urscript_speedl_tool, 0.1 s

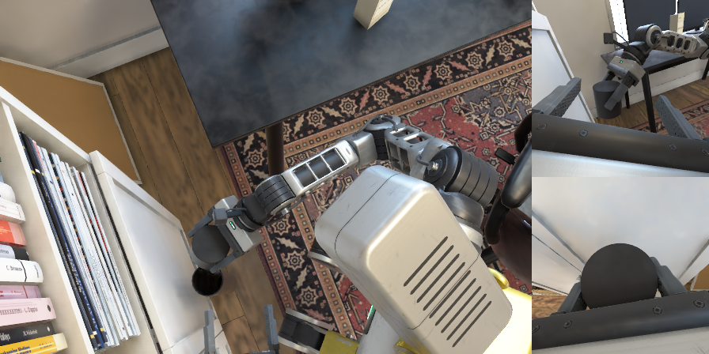R -116 1150 81, -68 57 -46, -56 1 83, 78. L -41 1065 -45, -10 7 99, 91 41 7, 110. Camera 1958, 1 98 20, 100 -1 0

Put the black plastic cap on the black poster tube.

speedl(in_tool([-0.036, -0.121, 0.127, 0.26, 0.11, -0.22]), a=5) # right
rq_move(98) # right
speedl(in_tool([0.000, 0.000, 0.000, 0.00, 0.00, 0.00]), a=5) # left
rq_move(0) # left
